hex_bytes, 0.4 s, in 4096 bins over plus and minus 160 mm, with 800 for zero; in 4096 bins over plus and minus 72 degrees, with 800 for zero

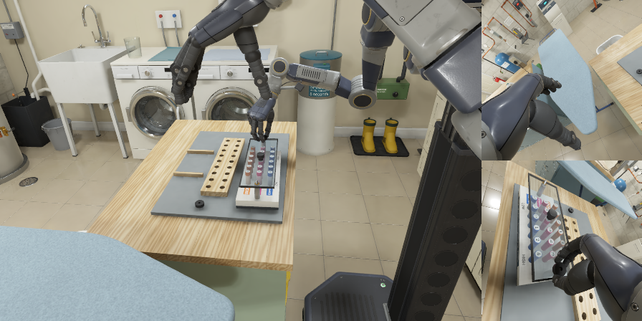R 56 518 1045, 0 100 0, -64 0 -77, 20, tips 14 30 124, 24 64 125, 6 65 125, -10 41 57, -22 41 52. L -30 155 465, 0 100 0, 99 0 -15, 96, tips 15 12 123, 21 -106 124, 4 -106 125, -13 -107 122, -28 -104 102. Base. Camera 627, -2 50 86, 100 5 0

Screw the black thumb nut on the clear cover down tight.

80580A7FB7F47FFA80F2480E7FD8058008008008008008007F58137F28008008007F9800802800800800000800800800800800800800800800800800800800800800800800800
